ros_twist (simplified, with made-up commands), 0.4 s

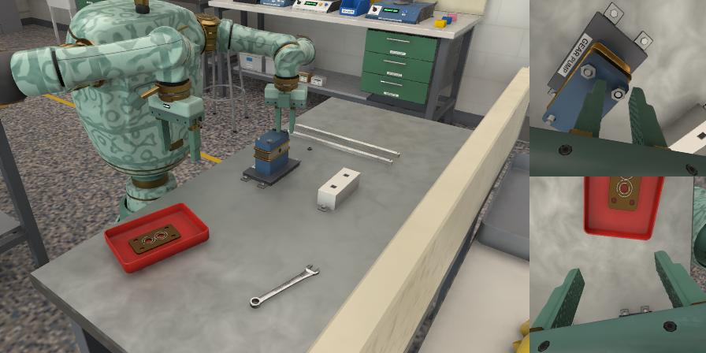R 450 -244 211, 0 0 -100, -100 -4 0, 74. L 467 134 127, 0 0 -100, 90 44 0, 25. Base. Camera 1073 -790 629, -51 69 -51, 81 59 0

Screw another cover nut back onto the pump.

right_twist: {linear: {x: 0.000, y: 0.000, z: 0.000}, angular: {x: 0.00, y: 0.00, z: 0.00}}
right_gripper: {position: 0.074}
left_twist: {linear: {x: 0.002, y: -0.001, z: 0.000}, angular: {x: 0.01, y: 0.01, z: 2.24}}
left_gripper: {position: 0.025}
cmd_vel: {linear: {x: 0.000, y: 0.000}, angular: {z: 0.000}}
